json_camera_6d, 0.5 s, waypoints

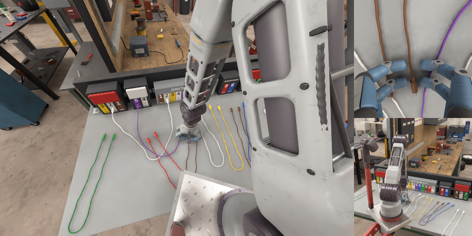R 61 104 653, 1 56 83, -99 -9 6, 22, tips 18 -19 130, 18 19 130, -18 19 131, -18 -19 130. Base. Head 16 55. Camera 594, 0 -57 -82
{"arm": {"position": [0.061, 0.104, 0.653], "rotation": [-0.108, 0.825, -0.555, -0.994, -0.087, 0.064], "gripper": 0.022, "thumb": [0.018, -0.019, 0.130], "index": [0.018, 0.019, 0.130], "middle": [-0.018, 0.019, 0.131], "ring": [-0.018, -0.019, 0.130]}, "base": [0.000, 0.000, 0.000], "head": [0.282, 0.962]}

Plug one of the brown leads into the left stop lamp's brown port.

{"arm": {"position": [0.061, 0.105, 0.656], "rotation": [-0.108, 0.825, -0.555, -0.994, -0.086, 0.065], "gripper": 0.014, "thumb": [0.018, -0.014, 0.131], "index": [0.018, 0.015, 0.131], "middle": [-0.018, 0.014, 0.130], "ring": [-0.018, -0.014, 0.130]}, "base": [0.000, 0.000, 0.000], "head": [0.282, 0.962]}
